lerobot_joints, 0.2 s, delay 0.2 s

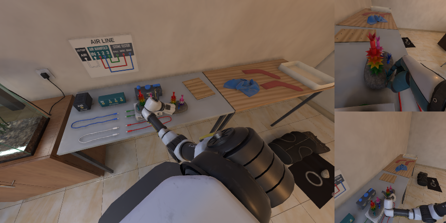R joints 22 6 66 -40 -95 141, 468 -428 46, 35 -35 -87, -71 -71 0, 10, tips 16 29 124, 15 64 125, 7 44 70, -10 41 63, -22 39 56. Torso joints 408. Base. Head -40 51. Camera 55 -52 705, 48 -40 -78, -64 -77 0
{"j1.pos": 22.2, "j2.pos": 5.9, "j3.pos": 66.1, "j4.pos": -40.3, "j5.pos": -95.1, "j6.pos": 141.4, "grip.pos": 10, "thumb_x.pos": 15.5, "thumb_y.pos": 29.5, "thumb_z.pos": 124.1, "index_x.pos": 15.4, "index_y.pos": 64.4, "index_z.pos": 125.4, "middle_x.pos": 6.7, "middle_y.pos": 43.7, "middle_z.pos": 69.9, "ring_x.pos": -9.6, "ring_y.pos": 40.6, "ring_z.pos": 62.5, "little_x.pos": -21.5, "little_y.pos": 39.2, "little_z.pos": 56.5, "t1.pos": 408.2, "forward.pos": 0.0, "left.pos": 0.0, "turn_left.pos": 0.0, "pan.pos": -39.6, "tilt.pos": 50.6}

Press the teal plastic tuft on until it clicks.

{"j1.pos": 20.9, "j2.pos": 3.9, "j3.pos": 77.7, "j4.pos": -43.3, "j5.pos": -105.9, "j6.pos": 137.9, "grip.pos": 11, "thumb_x.pos": 15.5, "thumb_y.pos": 28.6, "thumb_z.pos": 124.1, "index_x.pos": 15.2, "index_y.pos": 64.6, "index_z.pos": 125.4, "middle_x.pos": 5.7, "middle_y.pos": 44.1, "middle_z.pos": 72.9, "ring_x.pos": -9.5, "ring_y.pos": 40.0, "ring_z.pos": 65.5, "little_x.pos": -20.6, "little_y.pos": 38.5, "little_z.pos": 58.8, "t1.pos": 408.2, "forward.pos": -0.1, "left.pos": 0.1, "turn_left.pos": 0.0, "pan.pos": -39.6, "tilt.pos": 50.6}
